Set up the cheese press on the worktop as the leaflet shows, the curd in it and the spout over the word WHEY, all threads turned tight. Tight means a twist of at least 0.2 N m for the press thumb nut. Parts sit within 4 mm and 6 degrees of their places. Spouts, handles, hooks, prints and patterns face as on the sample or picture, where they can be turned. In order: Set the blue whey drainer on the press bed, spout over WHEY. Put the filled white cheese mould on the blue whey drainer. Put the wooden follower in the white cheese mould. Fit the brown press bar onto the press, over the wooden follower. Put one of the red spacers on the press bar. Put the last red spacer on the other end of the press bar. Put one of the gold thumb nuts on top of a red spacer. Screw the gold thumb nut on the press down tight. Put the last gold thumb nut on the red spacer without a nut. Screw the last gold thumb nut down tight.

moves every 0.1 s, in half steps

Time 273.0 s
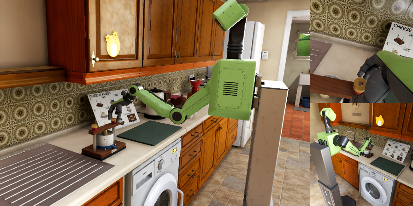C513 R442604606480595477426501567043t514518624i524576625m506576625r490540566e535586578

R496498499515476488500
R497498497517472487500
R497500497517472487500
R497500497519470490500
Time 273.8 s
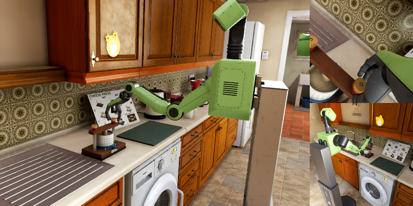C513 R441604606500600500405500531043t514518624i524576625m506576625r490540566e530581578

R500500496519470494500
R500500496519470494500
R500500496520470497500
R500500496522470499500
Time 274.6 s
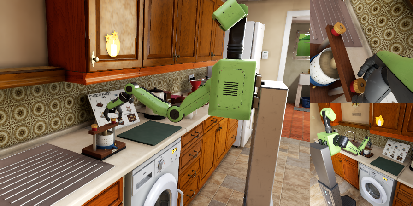C513 R441604606497595530401500489043t514518624i524576625m506576625r490540566e530583575

hold
hold
Rt501504500i500496500m500496500
Ri500495500m500495500
Rt500504500i500495500m500495500
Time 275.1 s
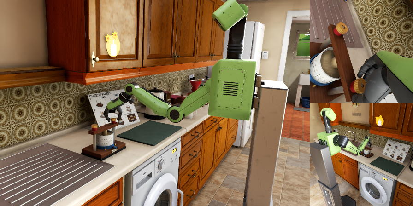C513 R441604605497595530401500488037t515521624i524573625m506572625r490540566e531584575

Rt500504500i500495500m500495500
Ri500495500m500495500
Rt500503500i500495500m500495500
R500500500500500500500t500504500i500499500m500501500
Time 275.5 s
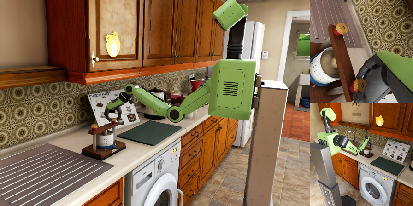C513 R441604605497595530401500488028t515524624i524568626m506568626r490540566e531583575

Rm500501500
Rt500504499i499496499m500496499
Rt501516496i499489498m500489497r500500498
R500500500498502499500t502522493i498485496m500486495r500500497
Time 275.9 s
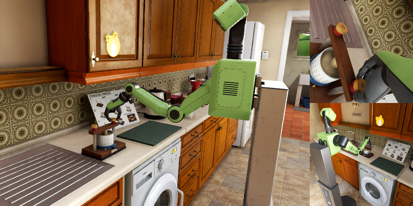C513 R441604605497595530401500488025t515527624i524567626m506567626r490540565e531583575

R499500502492512499500t502523493
R501498503483522500500t502522493i498488496r500500497
R500498504479528499500m499489496r500500497
R500498504478530501500t504524492i498487496m499487495
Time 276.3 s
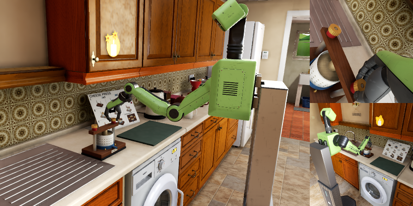C513 R441604605500598521400500501024t513527624i524565625m507567625r490541561e530582576

R502498505478530501500t505528490i498486495m499485494r500501497
R502498505480530503500t507531488i498485495m499483493
R502498505480532503500r500501497
R504498506479532505500t509531488
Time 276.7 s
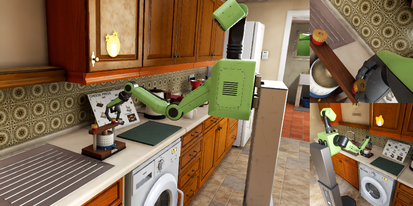C513 R441604605501600505403500523022t511528624i525564625m506567625r490542558e529581577

R502498505481532506500r500501498
R502498505481532506500
R505498504480530508500t511530488r500501499
R505500504482530508500
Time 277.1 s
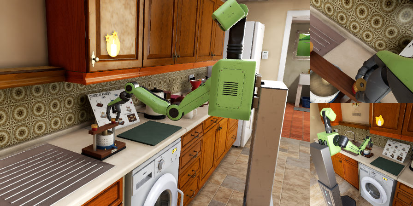C513 R441604605496600492410500543022t510529623i525564625m506567625r490543556e530582578

R505500504481532510500i496485494
R505500504481532512500
R505500504481530512500t513529488i496484494
R505500504483528513500
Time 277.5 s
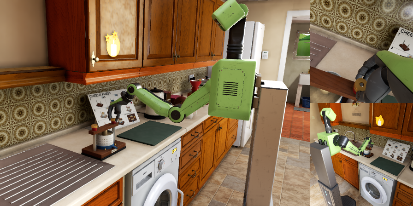C513 R441604606485597481421500562022t510529623i525564625m506567625r490543556e533585578

R506500502488518508500
Rt515530488m499482493
hold
hold
Rt508515496i498491497m500490497
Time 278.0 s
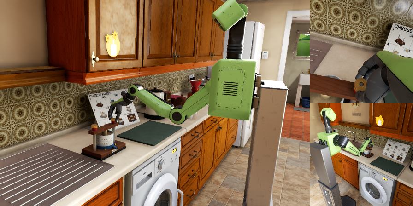C513 R441604606480595477426500567022t510529623i525564625m506568625r490543556e534586578

Rt499500500i500499500m500499500
Rt500499500i500502500m500501500
Rt500497500i500503500m500502500
Rt501497500i499503500m500503500
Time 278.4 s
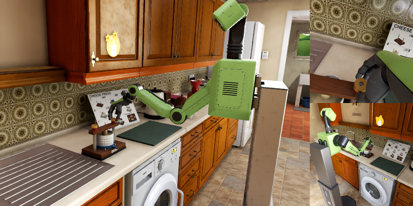C513 R441604606480595477426500568027t509527623i526568626m506571625r490543556e535586578

Rt502492500i499508499m500507499r500499502
Rt503492501i499510500m500508500r500498506
Rt504494501i499508500m500504500r500497507
Ri499502500m500499500r500498506
